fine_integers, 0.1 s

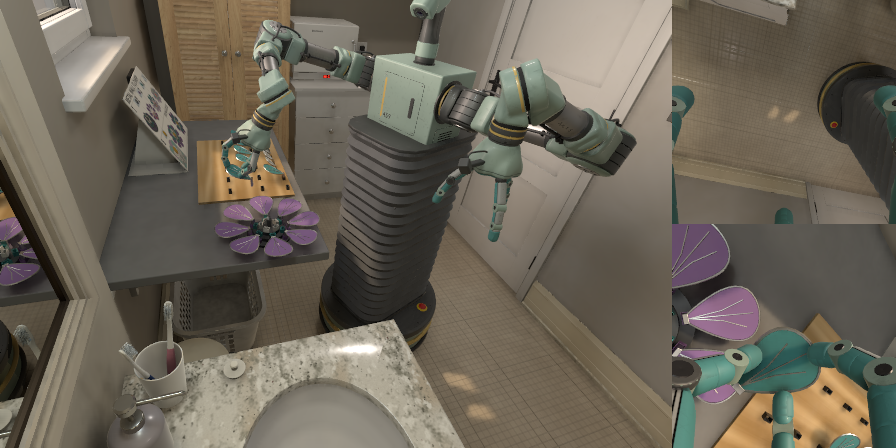R 607 -121 160, 37 -28 -89, -14 -96 24, 42, tips 0 -28 146, 26 14 147, -26 14 146. L 374 477 275, 0 0 -100, 40 -91 0, 142, tips 0 82 147, 71 -41 147, -71 -41 147. Base. Camera 1003 750 645, -55 -60 -58, -78 62 9
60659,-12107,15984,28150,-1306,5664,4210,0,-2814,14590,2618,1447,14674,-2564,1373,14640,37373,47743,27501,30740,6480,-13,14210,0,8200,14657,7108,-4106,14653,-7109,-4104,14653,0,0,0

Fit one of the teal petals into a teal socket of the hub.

63246,-5716,15327,27666,-3247,5600,2759,0,-1880,14264,1104,631,14053,-1205,683,14100,37269,47767,27532,30733,6483,12,14210,0,8202,14656,7109,-4107,14652,-7109,-4104,14653,-27,-21,-1
